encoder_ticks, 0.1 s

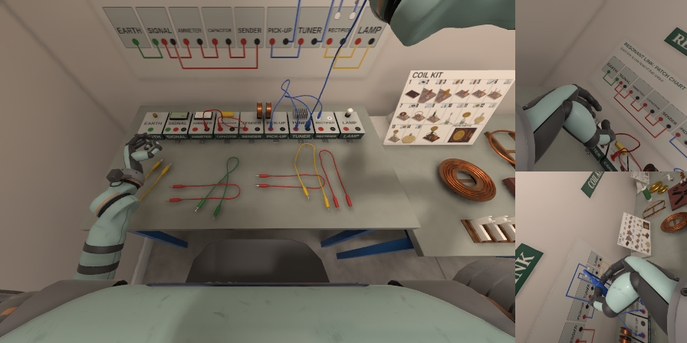R joints 110 68 -68 133 100 -135 -106, 481 -164 509, 95 30 -5, 26 -87 -42, 0, tips 16 30 89, 16 47 91, 6 38 52. L joints -15 24 4 131 15 -23 112, 434 291 199, 76 -65 0, -65 -76 0, 11, tips 15 -23 90, 14 -57 91, 5 -37 62. Torso joints 285. Base. Head 0 55. Camera 105 0 576, 50 0 -87, 0 -100 0
3305,2821,1273,3556,3187,509,845,0,16,30,89,16,47,91,6,38,52,1880,2323,2093,3534,2217,1782,3326,11,15,-23,90,14,-57,91,5,-37,62,285,0,0,2048,2048,2675

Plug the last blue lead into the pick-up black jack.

3305,2821,1274,3557,3187,509,845,0,19,49,78,20,28,76,6,38,52,1880,2322,2093,3534,2217,1782,3326,12,14,-23,90,14,-57,91,5,-37,62,285,0,0,2048,2048,2674
